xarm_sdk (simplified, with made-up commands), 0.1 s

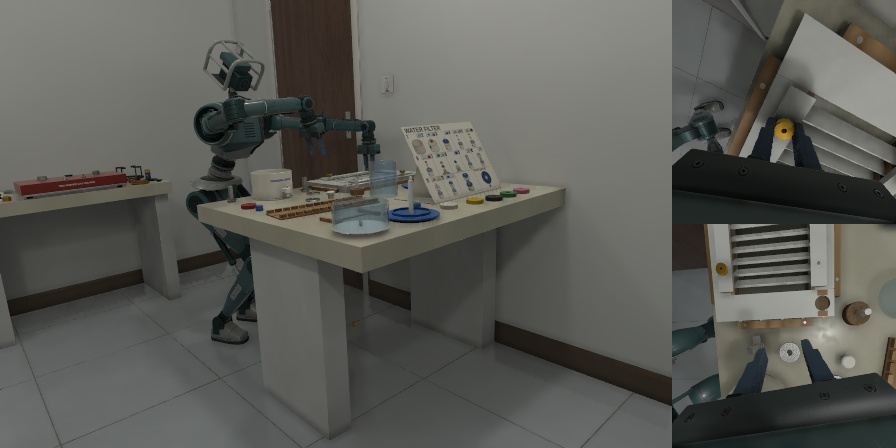R 476 -124 915, 10 28 -96, 93 -37 0, 48. L 578 323 790, 0 0 -100, 95 -30 0, 24. Base. Camera 1204 -1986 1055, -33 92 -22, 94 32 -6
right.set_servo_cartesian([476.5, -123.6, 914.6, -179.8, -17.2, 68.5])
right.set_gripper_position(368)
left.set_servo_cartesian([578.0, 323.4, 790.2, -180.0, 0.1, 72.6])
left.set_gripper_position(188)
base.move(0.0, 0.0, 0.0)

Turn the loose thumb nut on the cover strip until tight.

right.set_servo_cartesian([476.6, -123.6, 914.5, -179.8, -17.2, 68.5])
left.set_servo_cartesian([579.1, 323.0, 791.2, -180.0, 0.0, 71.5])
left.set_gripper_position(0)
base.move(-0.2, -0.1, 0.0)
